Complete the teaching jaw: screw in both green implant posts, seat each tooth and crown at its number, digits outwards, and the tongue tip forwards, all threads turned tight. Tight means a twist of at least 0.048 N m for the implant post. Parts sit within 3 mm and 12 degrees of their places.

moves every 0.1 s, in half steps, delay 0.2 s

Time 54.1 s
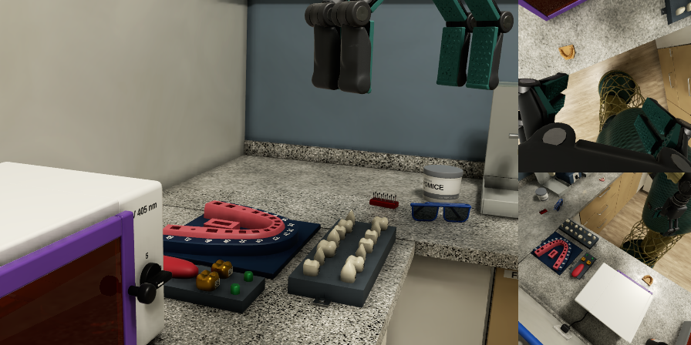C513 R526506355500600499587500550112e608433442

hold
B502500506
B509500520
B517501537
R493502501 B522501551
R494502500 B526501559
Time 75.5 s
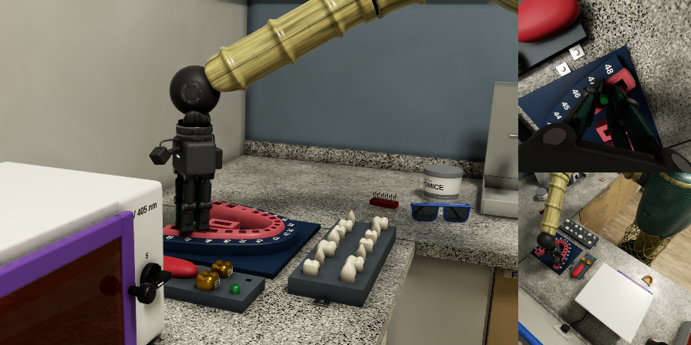C513 R472578495499600499448500585019e579465486

R499500499500394500500
R500498500501392501500e514534522
R500498500501394501500
R501500499500394500500
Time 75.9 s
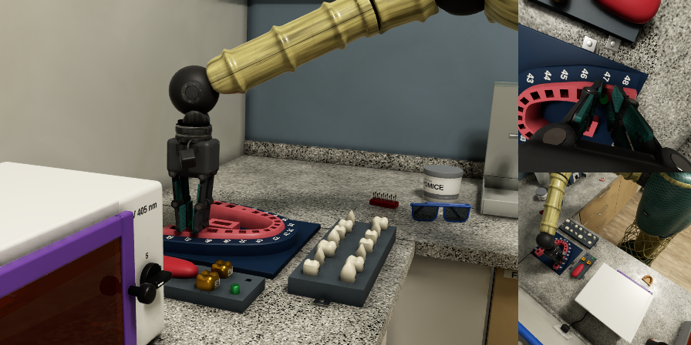C513 R472578495500600498402500521019e582472491

R499500499500394500500e506528513
R499502499500394500500
R500500500501408501500e508524512
R501498499501446501500
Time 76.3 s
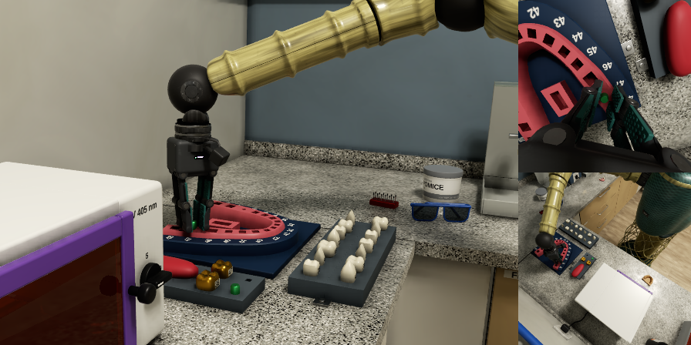C513 R472578495501600498417499444019e585479495

R501500499
hold
hold
R500498500500500500487
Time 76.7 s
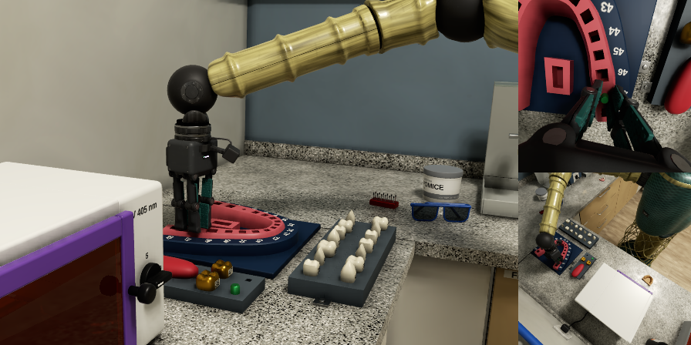C513 R472578495501600499449499414019e586482496

hold
hold
hold
R499498499500514500500
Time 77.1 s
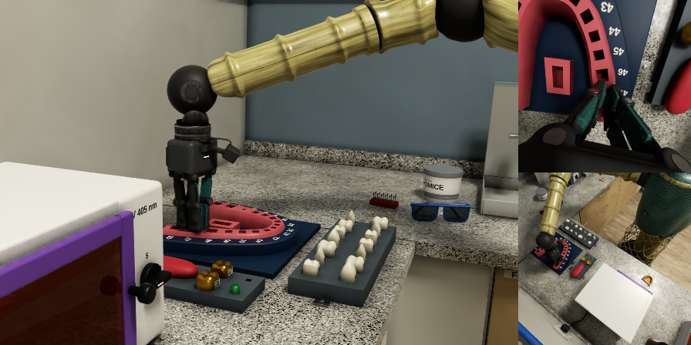C513 R472578495501600499449499414009e586482496

R499498499500554500500
R499500499499588499497e495482491
R499500499499600499497
R499500499500604500497e495476488
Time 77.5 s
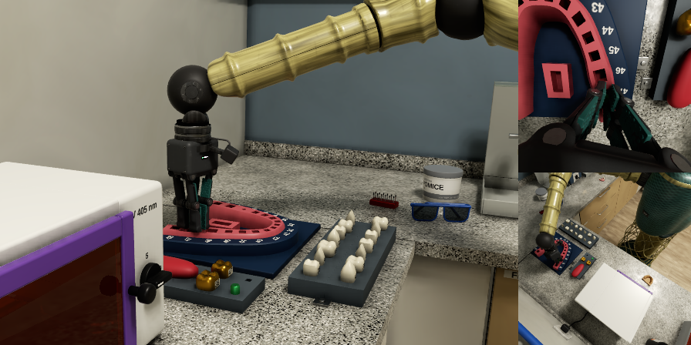C513 R472578495501600499434500425008e585480495

R499500499500604500497
R499500499500604500497
R499500499500604500497e490470482
R499500499497604500497
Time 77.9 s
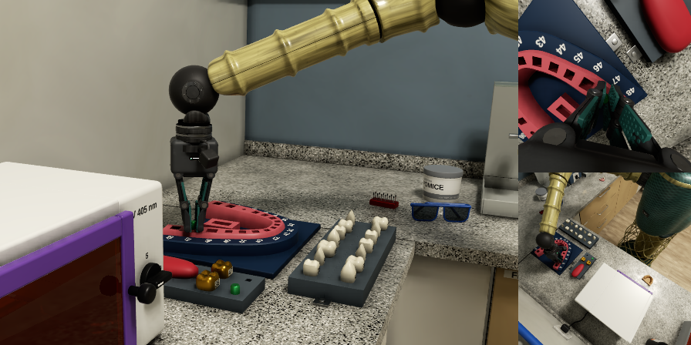C513 R472578495500600498400500492008e584475493

R499500499497606500497
R499500499500608500497e484464474
R497500497500608500497
R499500499499610499500e479466468
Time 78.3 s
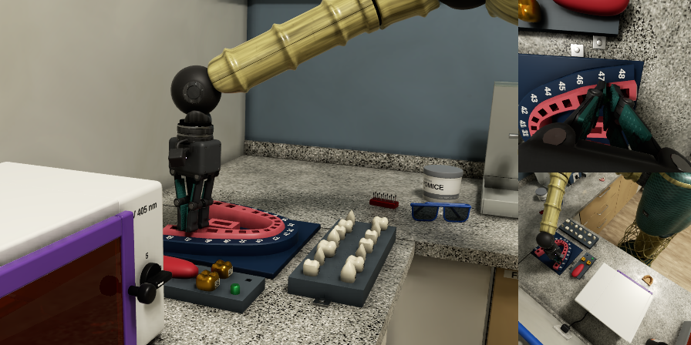C513 R472578495498600498425500566008e581468488

R499502499499608499500
R499502499500610500500e475466463
R499502499500610500500
R499502499499610499500
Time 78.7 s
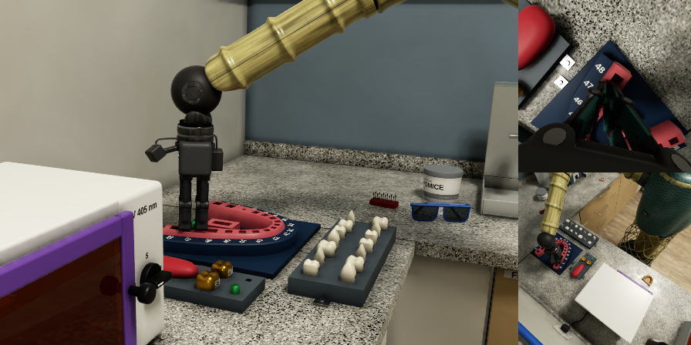C513 R472578495498600500497500600008e577461482

R499502499499608499500e469472453
R499502499500608500500
R499502499500610500500e466478450
R500504500499610499500
